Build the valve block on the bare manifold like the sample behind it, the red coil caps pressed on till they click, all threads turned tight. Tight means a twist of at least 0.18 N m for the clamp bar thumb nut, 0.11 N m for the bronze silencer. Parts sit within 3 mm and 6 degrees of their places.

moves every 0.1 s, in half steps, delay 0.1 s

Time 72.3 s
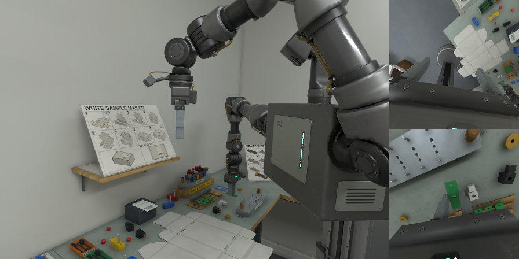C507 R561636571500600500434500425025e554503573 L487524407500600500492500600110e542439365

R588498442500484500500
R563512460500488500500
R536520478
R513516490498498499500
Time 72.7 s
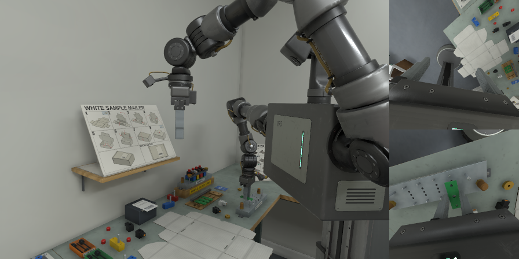C507 R577636560499600500442500418025e559509575 L487524407500600500492500600110e542439365

hold
hold
hold
hold
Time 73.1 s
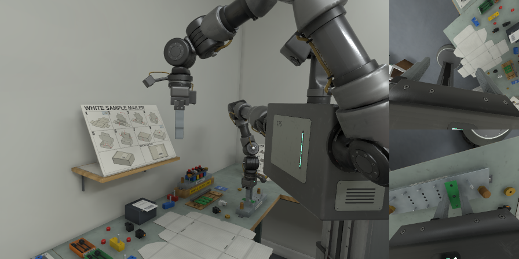C507 R578638560500600499442499418025e559510575 L487524407500600500492500600110e542439365

hold
hold
hold
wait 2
R501500498
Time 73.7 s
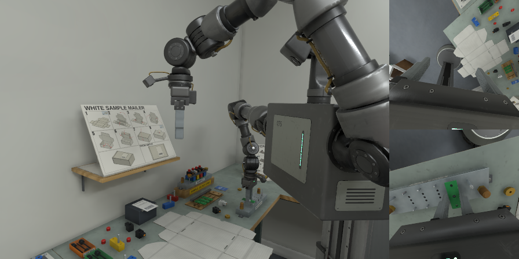C507 R578638560500600499442499418025e559510575 L487524407500600500492500600110e542439365

R503502497503500499500
R503504497
R501506498
R500510500
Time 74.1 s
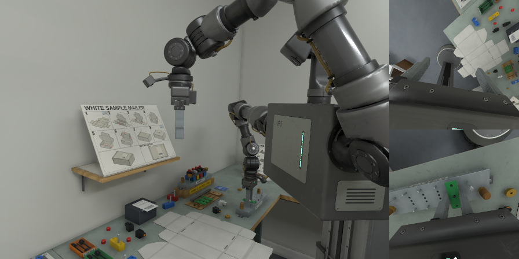C507 R578639559500600500442501418025e560510575 L487524407500600500492500600110e542439365

R500510500
R502510501
R502510501
R500510500
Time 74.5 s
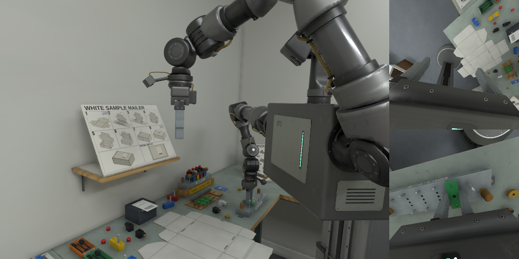C507 R578641559500600500442501418025e561512575 L487524407500600500492500600110e542439365

R500510500
R501510498
R501510498
R500508500
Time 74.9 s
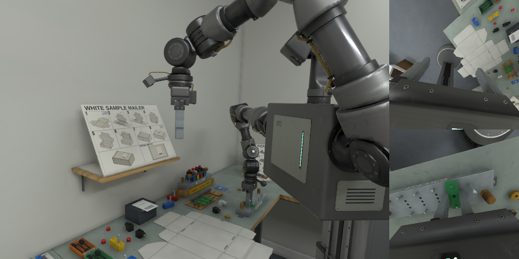C507 R578643559500600500442501418025e562514576 L487524407500600500492500600110e542439365

R500504500
hold
hold
R500500500
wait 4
R500500500500500500510
R500500500500500500506
hold
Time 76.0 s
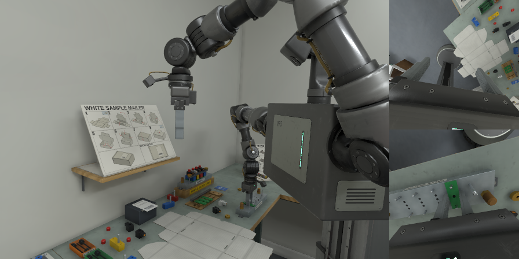C507 R578644559500600500442501418025e562515576 L487524407500600500492500600110e542439365

hold
R500488500
R500468500
R496450498501500503500
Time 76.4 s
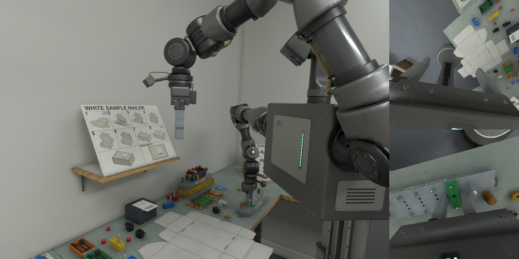C507 R578642560500600500442501418031e561512575 L487524407500600500492500600110e542439365

R492438499503504508500
R471450503508510523500
R441478511514520543500
R416500518515512550540
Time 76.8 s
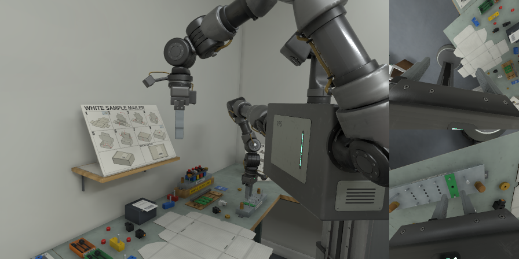C507 R574631560489599505439497421031e559507575 L487524407500600500492500600110e542439365

R402512525516488544540
R395518526516462529540
R393520521517444516540
R394518519519434506530
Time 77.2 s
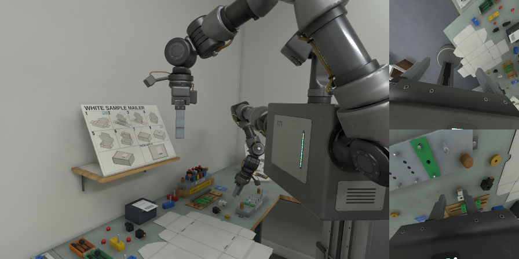C507 R554634565462592511452491413055e563512576 L487524408500600500492500600110e542439365

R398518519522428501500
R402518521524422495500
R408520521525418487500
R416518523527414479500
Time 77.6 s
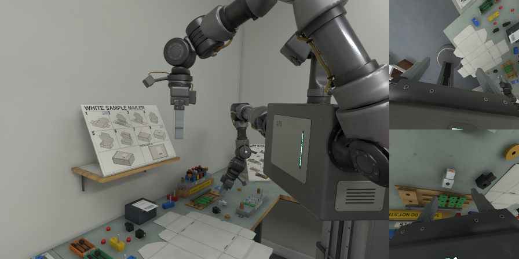C507 R532638569459591504504506400078e562513576 L487524407500600500492500600110e542439365

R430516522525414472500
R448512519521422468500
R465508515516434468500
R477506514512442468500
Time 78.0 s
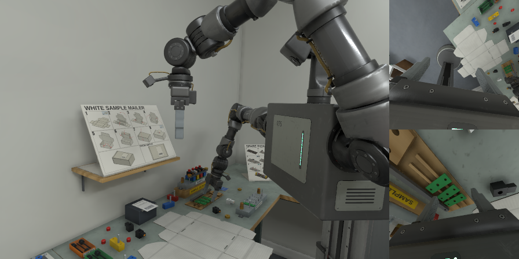C507 R518641574477597499561514422078e562518576 L487524407500600500492500600110e542439365

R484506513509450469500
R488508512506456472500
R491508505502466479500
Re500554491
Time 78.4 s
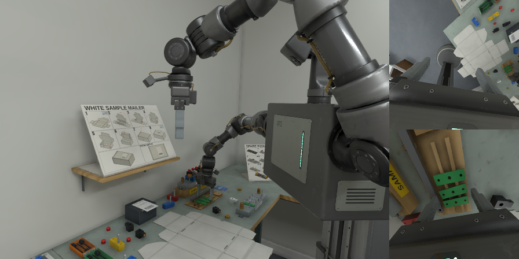C507 R515643577497600499586502448078e565537575 L487524407500600500492500600110e542439365

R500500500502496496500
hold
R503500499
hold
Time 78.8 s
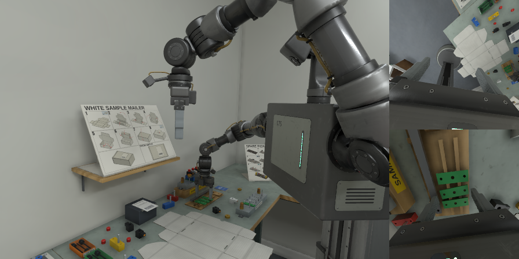C507 R514643577500600500588500452078e565540574 L487524407500600500492500600110e542439365

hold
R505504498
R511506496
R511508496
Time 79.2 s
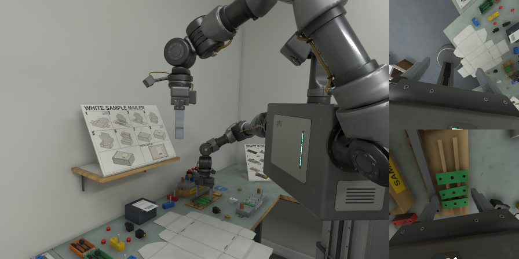C507 R515644576500600500588500452078e566540575 L487524407500600500492500600110e542439365

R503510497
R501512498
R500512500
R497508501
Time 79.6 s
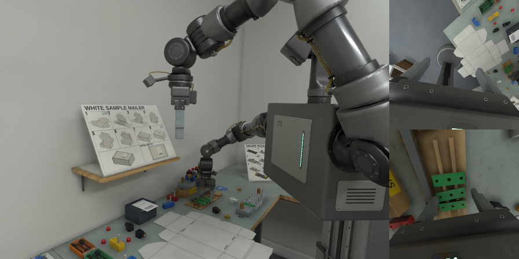C507 R516646576500600500588500452078e566542574 L487524407500600500492500600110e542439365

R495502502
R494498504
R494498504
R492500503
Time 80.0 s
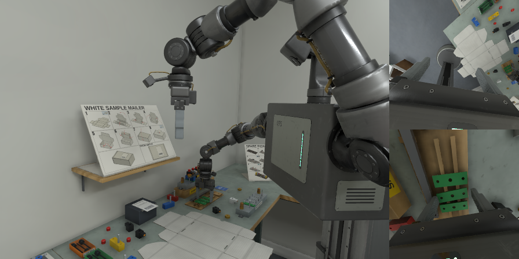C507 R515647576500600500588500452078e565543574 L487524407500600500492500600110e542439365

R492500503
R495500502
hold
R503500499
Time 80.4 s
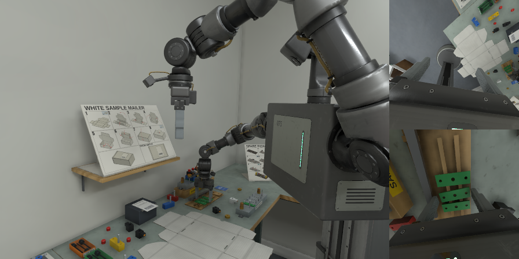C507 R514647577500600500588500452078e565544573 L487524407500600500492500600110e542439365

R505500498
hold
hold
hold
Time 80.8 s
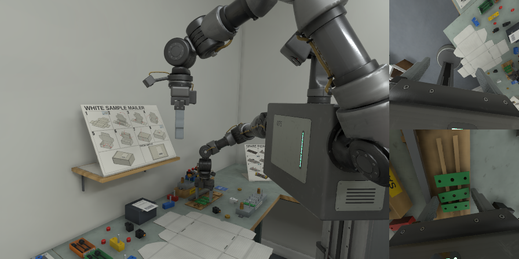C507 R515647577500600500588500452078e565544574 L487524407500600500492500600110e542439365

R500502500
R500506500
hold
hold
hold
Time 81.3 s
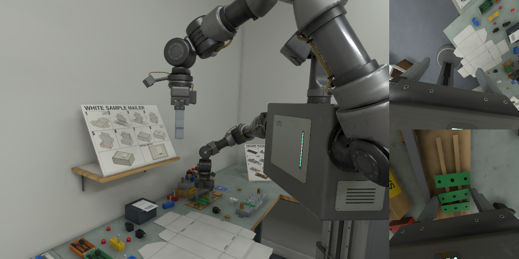C507 R515648577500600500588500452078e565544573 L487524407500600500492500600110e542439365

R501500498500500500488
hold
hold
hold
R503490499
